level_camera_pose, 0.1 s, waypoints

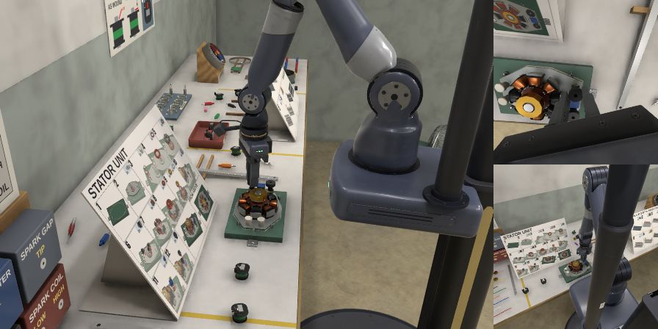R 25 619 1123, -1 100 0, -26 0 97, 25. Base. Camera 1483, 1 46 89, 100 -2 0
R506655531499600500474500597025 B500500500

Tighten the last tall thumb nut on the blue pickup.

R506655531500600500481500598040 B499500500
